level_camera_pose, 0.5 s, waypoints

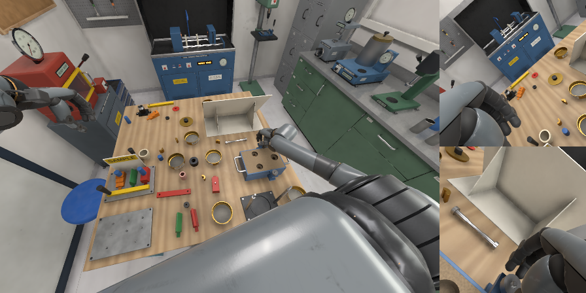R 246 685 522, -1 100 0, -29 0 96, 36, tips 17 21 124, 26 73 125, 6 73 124, -13 41 66. L -388 300 304, 0 100 1, 13 1 -99, 26, tips 16 -25 124, 25 -68 124, 6 -68 125, -13 -40 67. Base. Head -22 54. Camera 1647, 0 81 59, 100 0 0
R562671381499600500471500596036t500500500i500500500m500500500r500500500 L403575326500600501513501401026t500500500i500500500m500500500r500500500 B500500500 E500500

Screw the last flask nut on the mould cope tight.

R562671381499600500420499561036t500501500 L403575326499600500513500401026i499501500m500501499
